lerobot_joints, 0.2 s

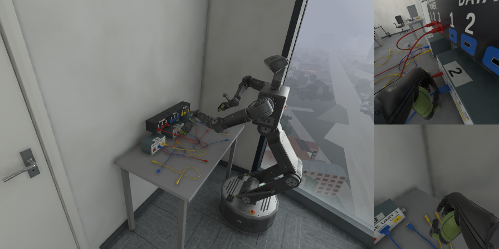R joints 92 39 -121 126 -151 96 2, 478 -192 898, 60 22 -77, 34 -94 0, 11, tips 17 29 106, 18 65 108, 7 44 74, -10 40 66, -22 39 60. L joints 54 11 -62 55 8 -92 136, 630 210 773, 40 1 -92, 1 -100 -1, 0, tips 16 -36 106, 19 -51 108, 7 -44 65, -10 -41 58, -21 -41 53. Torso joints 409. Base. Camera -101 1433 1609, 43 -78 -46, -86 -51 5
{"right_j1.pos": 91.8, "right_j2.pos": 38.8, "right_j3.pos": -120.9, "right_j4.pos": 125.8, "right_j5.pos": -150.8, "right_j6.pos": 95.8, "right_j7.pos": 1.9, "right_grip.pos": 11, "right_thumb_x.pos": 17.1, "right_thumb_y.pos": 28.6, "right_thumb_z.pos": 106.3, "right_index_x.pos": 17.8, "right_index_y.pos": 65.1, "right_index_z.pos": 107.7, "right_middle_x.pos": 6.5, "right_middle_y.pos": 43.9, "right_middle_z.pos": 74.5, "right_ring_x.pos": -9.8, "right_ring_y.pos": 40.5, "right_ring_z.pos": 65.9, "right_little_x.pos": -21.6, "right_little_y.pos": 39.2, "right_little_z.pos": 59.7, "left_j1.pos": 53.8, "left_j2.pos": 11.2, "left_j3.pos": -61.9, "left_j4.pos": 54.7, "left_j5.pos": 7.9, "left_j6.pos": -92.1, "left_j7.pos": 136.5, "left_grip.pos": 0, "left_thumb_x.pos": 16.5, "left_thumb_y.pos": -35.6, "left_thumb_z.pos": 105.7, "left_index_x.pos": 19.2, "left_index_y.pos": -51.2, "left_index_z.pos": 107.5, "left_middle_x.pos": 6.8, "left_middle_y.pos": -43.8, "left_middle_z.pos": 65.0, "left_ring_x.pos": -9.8, "left_ring_y.pos": -40.7, "left_ring_z.pos": 58.1, "left_little_x.pos": -21.4, "left_little_y.pos": -41.0, "left_little_z.pos": 52.8, "t1.pos": 409.1, "forward.pos": 0.0, "left.pos": 0.0, "turn_left.pos": 0.0}

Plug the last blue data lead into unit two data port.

{"right_j1.pos": 91.8, "right_j2.pos": 38.8, "right_j3.pos": -120.9, "right_j4.pos": 125.6, "right_j5.pos": -150.8, "right_j6.pos": 95.6, "right_j7.pos": 1.8, "right_grip.pos": 11, "right_thumb_x.pos": 17.1, "right_thumb_y.pos": 28.8, "right_thumb_z.pos": 106.4, "right_index_x.pos": 17.5, "right_index_y.pos": 65.2, "right_index_z.pos": 107.9, "right_middle_x.pos": 6.5, "right_middle_y.pos": 43.9, "right_middle_z.pos": 74.6, "right_ring_x.pos": -9.8, "right_ring_y.pos": 40.5, "right_ring_z.pos": 65.5, "right_little_x.pos": -21.2, "right_little_y.pos": 39.3, "right_little_z.pos": 59.2, "left_j1.pos": 55.0, "left_j2.pos": 10.1, "left_j3.pos": -61.7, "left_j4.pos": 52.3, "left_j5.pos": 7.8, "left_j6.pos": -90.5, "left_j7.pos": 135.8, "left_grip.pos": 0, "left_thumb_x.pos": 19.4, "left_thumb_y.pos": -51.6, "left_thumb_z.pos": 96.7, "left_index_x.pos": 22.8, "left_index_y.pos": -34.9, "left_index_z.pos": 96.3, "left_middle_x.pos": 6.8, "left_middle_y.pos": -44.8, "left_middle_z.pos": 62.5, "left_ring_x.pos": -9.8, "left_ring_y.pos": -41.2, "left_ring_z.pos": 56.7, "left_little_x.pos": -21.5, "left_little_y.pos": -42.1, "left_little_z.pos": 50.4, "t1.pos": 409.1, "forward.pos": 0.0, "left.pos": 0.0, "turn_left.pos": 0.0}
